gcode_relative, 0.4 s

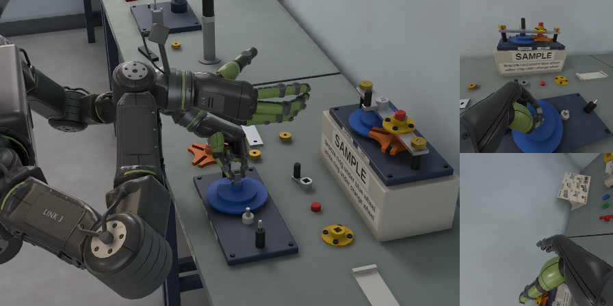R 489 -224 482, 90 44 4, 43 -88 -21, 96, tips 15 -12 123, 21 106 124, 4 106 125, -13 107 122, -28 104 102. L 509 88 82, 5 -64 -77, -100 -7 -1, 3, tips 15 -34 124, 16 -59 126, 7 -45 63, -10 -42 56, -22 -41 51. Base. Camera 143 -1241 1027, 22 81 -54, 96 -26 -1

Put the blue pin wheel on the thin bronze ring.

T2 G91 G1 X0.0 Y0.0 Z0.0 A0.0 B0.0 C0.0 S12.7
T2 M100 (thumb) -0.4 7.0 0.1
T2 M100 (index) -1.1 -8.3 -0.7
T2 M100 (middle) 0.0 1.0 4.1
T2 M100 (ring) 0.1 0.5 3.6
T2 M100 (little) -0.3 1.0 3.0
